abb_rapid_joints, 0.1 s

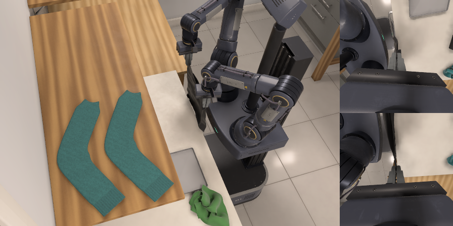R joints -35 -18 -12 121 -17 83 -64, 251 -206 228, 0 10 -99, 100 0 0, 2. L joints -66 8 -16 117 -11 71 131, 251 33 198, 0 0 -100, 97 -24 0, 3. Torso joints 462. Base. Camera 724 866 1466, -20 -54 -82, -95 30 3
T_ROB_R: MoveAbsJ [-34.9,-18.3,-12.4,120.9,-17.0,82.9,-63.9], vmax, fine, tool0;
T_ROB_R: g_MoveTo 1.9;
T_ROB_L: MoveAbsJ [-66.1,8.3,-16.3,116.7,-11.3,71.1,131.0], vmax, fine, tool0;
T_ROB_L: g_MoveTo 3.0;
Set_torso [462.1];
Set_base [0.0,0.0,0.0];

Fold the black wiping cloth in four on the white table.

T_ROB_R: MoveAbsJ [-34.0,-13.5,-15.1,119.3,-17.3,78.9,-66.5], vmax, fine, tool0;
T_ROB_R: g_MoveTo 0.1;
T_ROB_L: MoveAbsJ [-63.3,11.3,-17.7,115.4,-11.5,68.7,127.4], vmax, fine, tool0;
T_ROB_L: g_MoveTo 5.1;
